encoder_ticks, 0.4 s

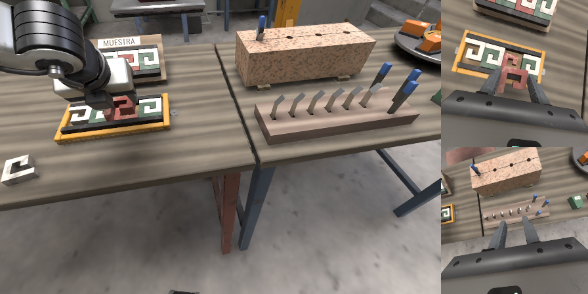R joints 89 59 -42 105 -96 105 25, 471 -297 311, 55 15 -82, 26 -97 0, 33. L joints 119 56 -121 125 -117 73 91, 468 249 100, 55 16 -82, 28 -96 0, 56. Torso joints 360. Base. Camera 117 6 379, 64 5 -76, 7 -100 0
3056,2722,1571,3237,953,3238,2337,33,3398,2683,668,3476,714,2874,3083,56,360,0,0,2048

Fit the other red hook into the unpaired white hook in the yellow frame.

3053,2724,1571,3240,953,3235,2338,33,3390,2651,667,3426,738,2968,3235,46,361,0,0,2048
